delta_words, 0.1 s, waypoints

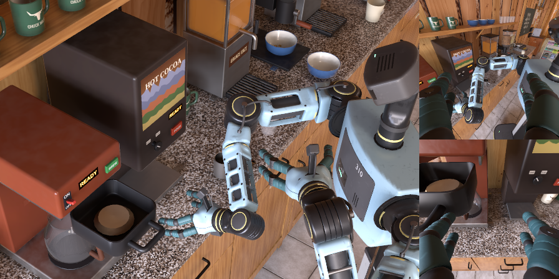R -27 1247 1067, -74 43 51, 57 0 82, 104, tips 19 -60 131, 19 60 131, -19 61 131, -19 -60 131. L 207 862 883, -10 30 95, 99 -1 11, 112, tips 19 66 131, 19 -66 131, -19 -66 131, -19 66 131. Camera 1547, 3 68 74, 100 -4 0

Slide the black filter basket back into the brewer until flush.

R near 1 tipaway 0 open 1t500501500i500500500m500500500r500500500 L near 1
